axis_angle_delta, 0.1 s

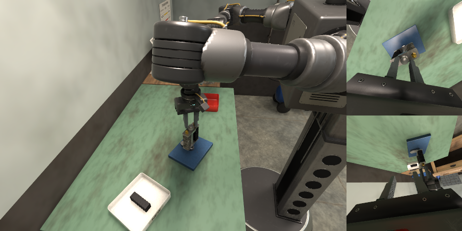R 471 -11 236, 23 73 -64, -95 30 0, 45. L 439 215 166, 0 0 -100, 85 52 0, 28. Camera 299 743 640, 29 -73 -62, -94 -32 -7

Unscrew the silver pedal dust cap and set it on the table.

right position: 0.0 0.0 0.0
left position: 0.0 0.0 0.2; rotation: 0.00 0.00 -1.00 22.1
